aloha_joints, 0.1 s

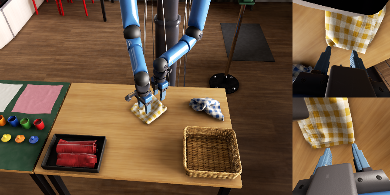R joints -20 22 62 1 -87 -119, 526 -46 102, -5 1 -100, 65 76 -2, 51. L joints -30 5 87 1 -91 -11, 418 21 102, 1 -2 -100, -65 -76 1, 49. Torso joints 827. Base. Camera 1449 165 1156, -68 -15 -72, -18 98 -3
[-0.515, 0.082, 1.519, 0.013, -1.581, -0.194, 0.52, -0.353, 0.392, 1.091, 0.024, -1.525, -2.083, 0.54, 0.827, 0.000, 0.000, 0.000]

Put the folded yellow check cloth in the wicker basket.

[-0.474, 0.101, 1.495, 0.029, -1.589, -0.234, 0.52, -0.369, 0.439, 1.015, 0.019, -1.499, -2.068, 0.54, 0.827, 0.000, 0.000, 0.000]
